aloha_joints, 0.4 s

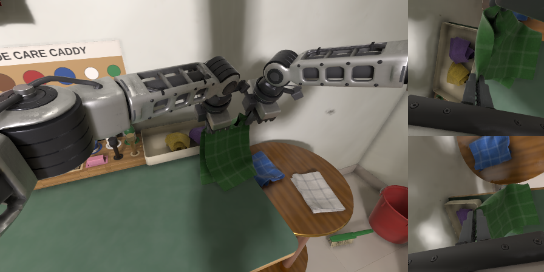R joints 108 41 -119 83 91 -52 -56, 608 -238 939, 45 7 -89, -88 -14 -45, 4. L joints 92 -15 -95 46 71 -74 -15, 588 -113 937, 46 -1 -89, -87 -19 -45, 4. Torso joints 377. Base. Head -10 37. Camera 125 -15 1264, 79 -14 -60, -17 -98 0
[1.600, -0.254, -1.665, 0.802, 1.241, -1.286, -0.260, 0.03, 1.881, 0.714, -2.079, 1.445, 1.583, -0.901, -0.973, 0.04, 0.377, 0.000, 0.000, 0.000, -0.175, 0.647]

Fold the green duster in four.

[1.535, -0.300, -1.700, 0.714, 1.186, -1.219, -0.269, 0.05, 1.805, 0.701, -2.085, 1.406, 1.524, -0.818, -0.958, 0.05, 0.377, 0.000, 0.000, 0.000, -0.175, 0.647]
